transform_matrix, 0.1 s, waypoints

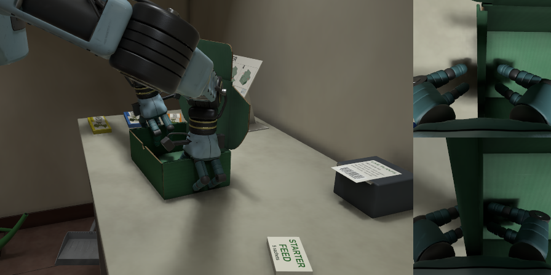R 443 -105 6, -6 -2 -100, -11 99 -1, 21, tips 19 -22 109, 19 15 109, -19 15 109, -19 -21 109. L 414 133 42, 21 2 -98, 11 -99 0, 43, tips 19 30 114, 19 -30 114, -19 -30 114, -19 30 114. Base. Camera 193 -816 391, 33 88 -33, 94 -35 1
right matrix: -0.992 -0.109 -0.060 0.443 -0.108 0.994 -0.016 -0.105 0.062 -0.010 -0.998 0.006; gripper: 0.021; thumb: 0.019 -0.022 0.109; index: 0.019 0.015 0.109; middle: -0.019 0.015 0.109; ring: -0.019 -0.021 0.109
left matrix: 0.972 0.109 0.208 0.414 0.107 -0.994 0.020 0.133 0.209 0.002 -0.978 0.042; gripper: 0.043; thumb: 0.019 0.030 0.114; index: 0.019 -0.030 0.114; middle: -0.019 -0.030 0.114; ring: -0.019 0.030 0.114
base: 0.000 0.000 0.000

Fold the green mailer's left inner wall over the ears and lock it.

right matrix: -0.992 -0.108 -0.068 0.442 -0.107 0.994 -0.013 -0.106 0.069 -0.005 -0.998 0.011; gripper: 0.047; thumb: 0.019 -0.034 0.117; index: 0.019 0.032 0.114; middle: -0.019 0.033 0.114; ring: -0.019 -0.033 0.116
left matrix: 0.973 0.104 0.205 0.409 0.102 -0.995 0.021 0.133 0.206 0.001 -0.978 0.076; gripper: 0.044
base: 0.000 0.000 0.001
